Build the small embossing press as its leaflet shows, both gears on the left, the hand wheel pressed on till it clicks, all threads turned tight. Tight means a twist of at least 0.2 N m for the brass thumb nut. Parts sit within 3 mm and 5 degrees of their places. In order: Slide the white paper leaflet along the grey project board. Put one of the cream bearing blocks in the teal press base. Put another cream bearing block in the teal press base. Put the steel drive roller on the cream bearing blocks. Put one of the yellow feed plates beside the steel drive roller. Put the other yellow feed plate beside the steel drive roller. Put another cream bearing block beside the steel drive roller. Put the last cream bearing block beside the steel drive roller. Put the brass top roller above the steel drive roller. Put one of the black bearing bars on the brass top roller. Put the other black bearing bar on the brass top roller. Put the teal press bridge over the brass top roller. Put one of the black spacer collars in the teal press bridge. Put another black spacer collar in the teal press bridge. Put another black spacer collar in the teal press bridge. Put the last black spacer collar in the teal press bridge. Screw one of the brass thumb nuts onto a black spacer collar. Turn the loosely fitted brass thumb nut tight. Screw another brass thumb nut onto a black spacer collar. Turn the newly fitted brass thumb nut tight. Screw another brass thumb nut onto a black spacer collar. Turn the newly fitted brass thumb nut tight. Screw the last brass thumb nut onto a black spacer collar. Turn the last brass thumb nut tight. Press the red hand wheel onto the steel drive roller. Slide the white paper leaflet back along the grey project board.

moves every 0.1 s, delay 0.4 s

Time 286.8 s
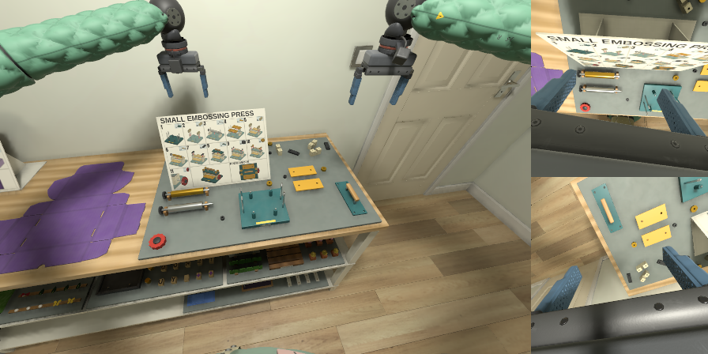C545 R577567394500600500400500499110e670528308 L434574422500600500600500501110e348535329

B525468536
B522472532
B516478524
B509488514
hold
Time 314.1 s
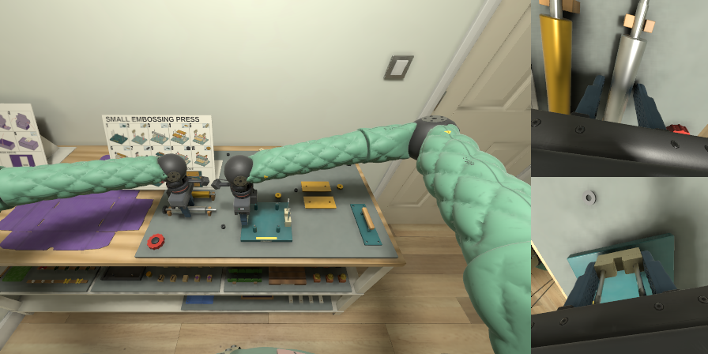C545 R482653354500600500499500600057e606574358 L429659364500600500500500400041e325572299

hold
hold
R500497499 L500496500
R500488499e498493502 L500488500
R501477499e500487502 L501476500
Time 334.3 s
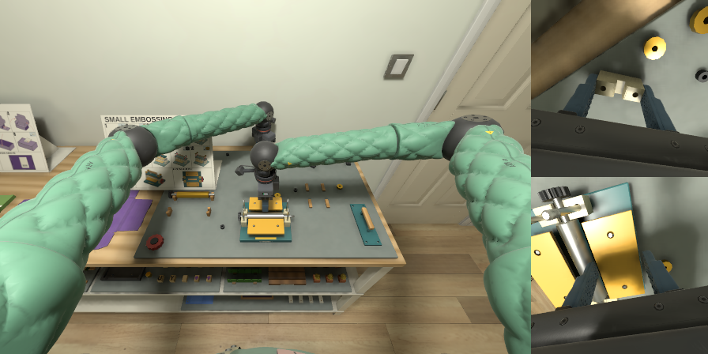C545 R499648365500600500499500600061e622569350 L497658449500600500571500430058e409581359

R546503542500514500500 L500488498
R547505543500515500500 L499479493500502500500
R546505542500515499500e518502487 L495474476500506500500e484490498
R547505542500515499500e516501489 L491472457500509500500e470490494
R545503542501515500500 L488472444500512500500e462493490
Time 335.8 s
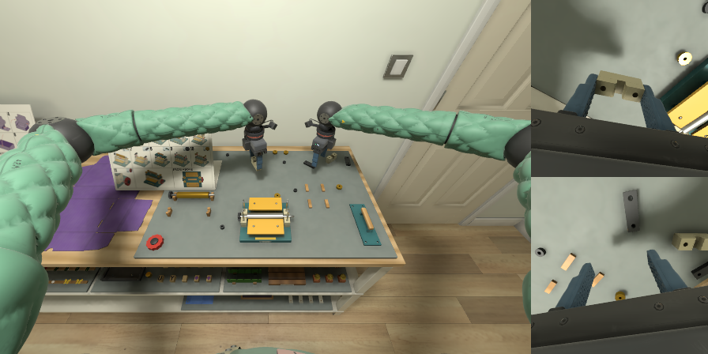C545 R559645422500600499561501579072e648563334 L489635403500600501540501408058e375570348

R510514509 L489479438499514500500
R502511502 L491492446499512501500
L492506457499510501500
L495517475499506500500
L497521489
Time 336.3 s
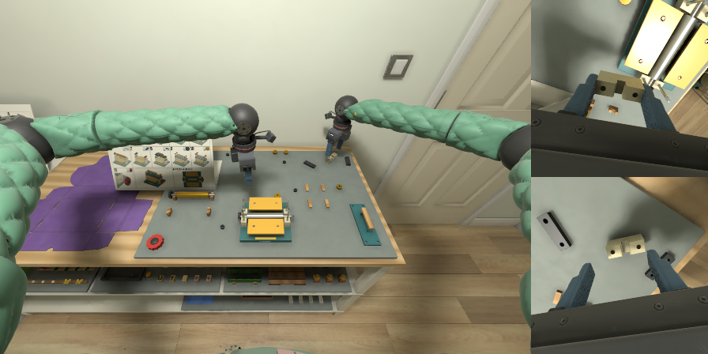C545 R579648440499600500577501564072e647566335 L484624371500600501515501401058e361565340

L499514497
L500505499
L500499499
hold
hold
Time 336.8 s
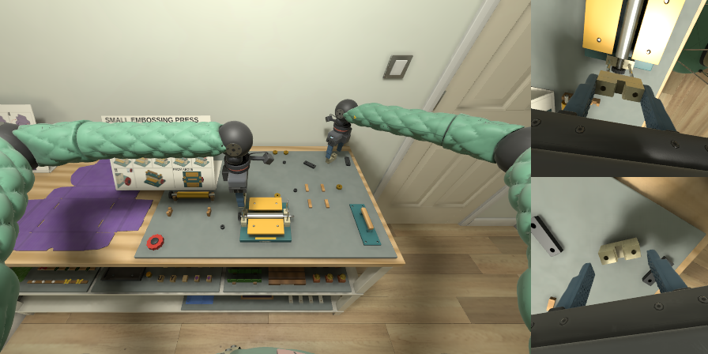C545 R579652441500600500577500564072e646567336 L481627353500600500501500400058e357568336

hold
L499500499
L499502499
L500503499
L500503498
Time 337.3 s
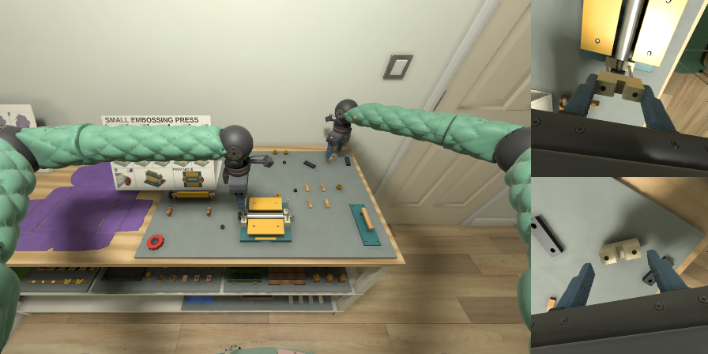C545 R579652441500600500577500564072e646567335 L481629353500600500501500400058e357568336

L500503498
L499503499
L499503499500501500500
L499504499
L499503499
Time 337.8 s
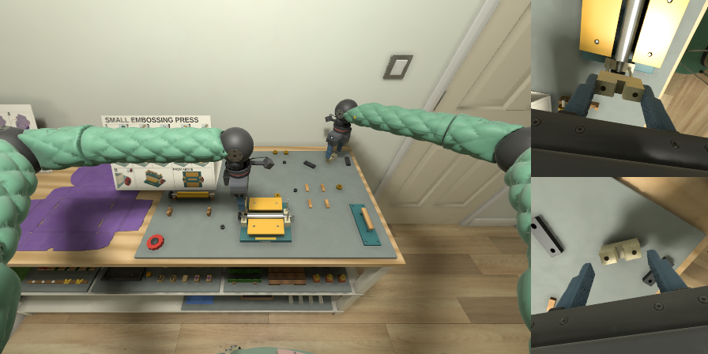C545 R579652441500600500577500564072e646567335 L481630353500600500501500400058e357569336

hold
L500499499
hold
hold
R499505501 L500505499e501502501
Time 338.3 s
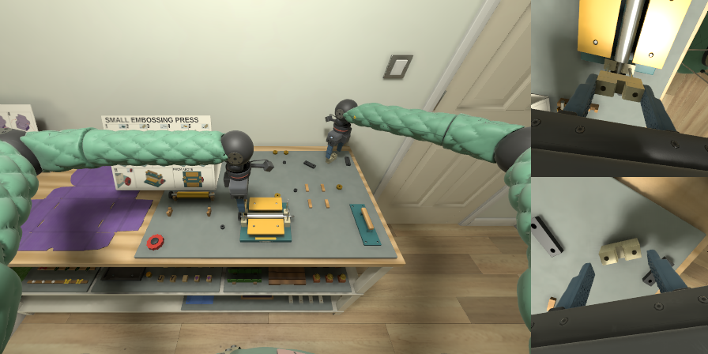C545 R579652441500600500577500564072e646567335 L481632353500600500500500400058e357570336

R498511503 L500513499
R498515502 L500523499
R500514501 L500529499
R501510499 L500526498
L500519498
L500510499
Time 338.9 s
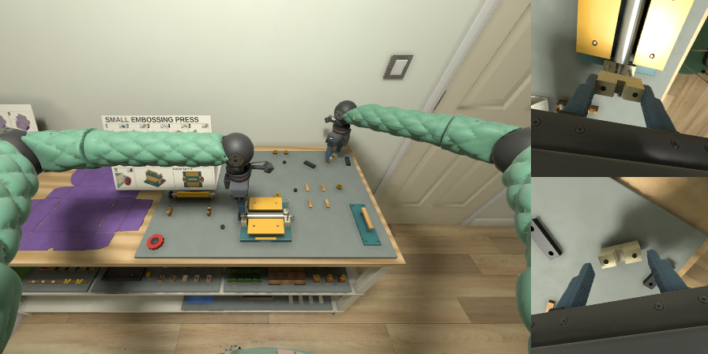C545 R579654442500600500577500564072e645568336 L481635353500600500500500400058e357571336

R499498499500500500471 L500504499500500500510
R499498499 L500500499500500500508
hold
hold
R499497499 L499497499
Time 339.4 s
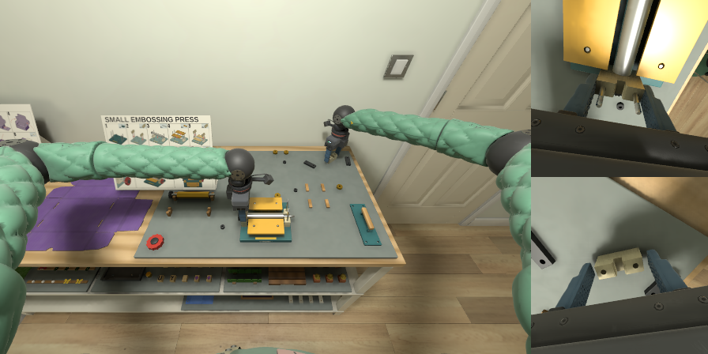C545 R579658442500600500577500564072e644570336 L481646353500600500500500400058e358577335

R499489498 L499490499
R497481495500498500500 L499480500
R488476483500495500500 L495465502e496481501
R479477469500491499500 L488456505e489474497
R470479458500488499500 L472466513
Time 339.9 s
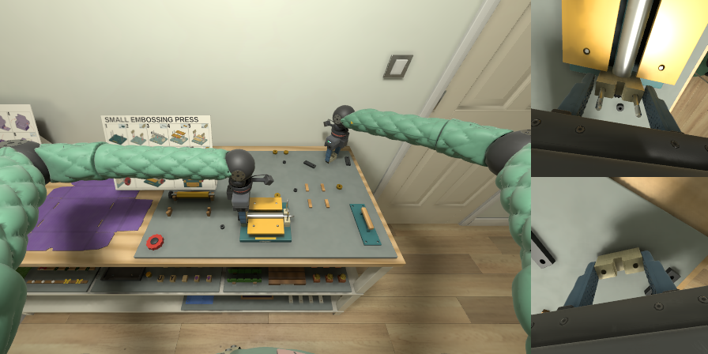C545 R579658442500600500577500564057e644570336 L481647353500600500500500400066e358577335

R466481452500487500500 L457484520
R463482448499486500500e506495495 L446502527500500500500
R464482449499486500500e503494498 L447513527500500500475
R464482449499485500500e501493500 L447519529
R464483449499485500500e500495501 L448520527
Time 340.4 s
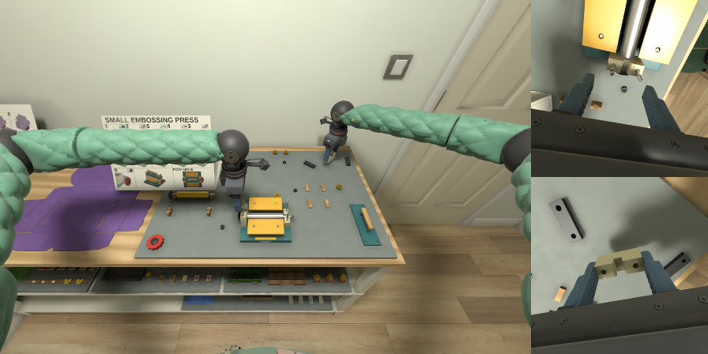C545 R572649431501600501569499572057e649566333 L476632356500600500500500400066e353568333

R465483449499486501500e497496503 L449517527501501500500
R465483449499486501500 L450517526
R465482449499486500500 L453517525
R465483449499486500500 L459518521
R465483449499486500500 L473518514
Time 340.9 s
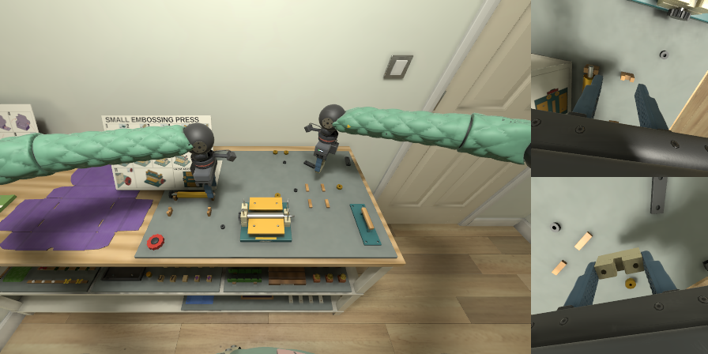C545 R554640406501600501548499587057e654561330 L450637370500600499500499400040e337567317

R464483448499485500500e486495513 L488517507e502505502
R465483448500485500500e483495515 L498511501
R467484450500486500500e482494516
R470486455499487501500
R476490463499490500500
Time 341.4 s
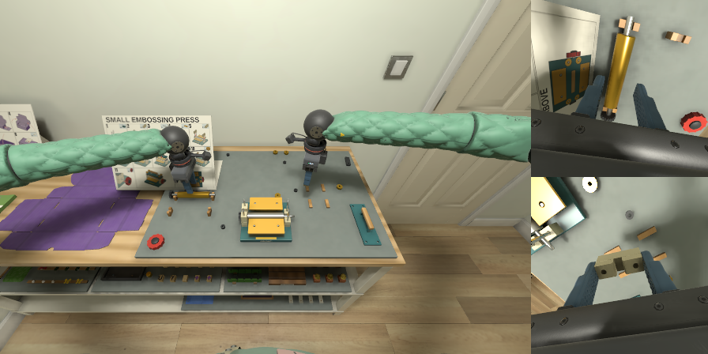C545 R537632380500600500526500597057e653559332 L428647382500600500499500400041e329569306

R485500476499494500500
R492509487500496500500
R498510496
hold
hold
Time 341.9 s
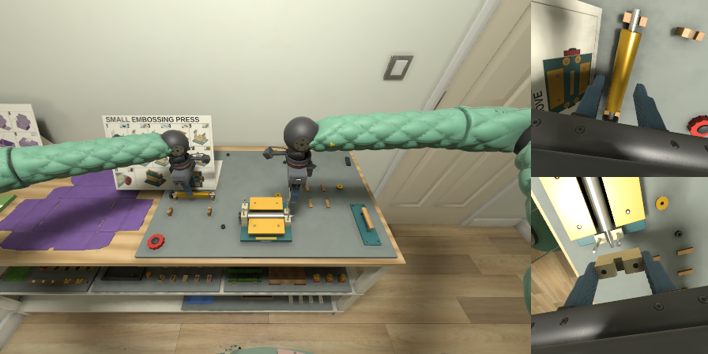C545 R521625357500600500502500600057e645556339 L427650383500600500499500400041e329569307

hold
hold
hold
R502499500
R503499500
